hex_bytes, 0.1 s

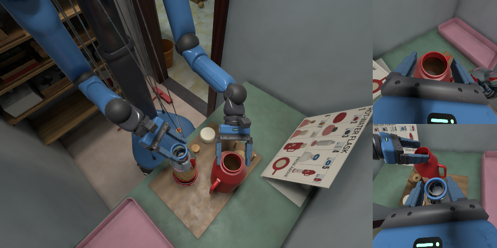R -59 560 229, 75 58 -33, -40 0 -92, 57. L 121 600 199, -5 53 -85, -100 0 6, 86. Base. Camera 867, -5 86 50, 100 6 0

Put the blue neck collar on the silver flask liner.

7C77FD83D80080080080880080080080080080016B800800800
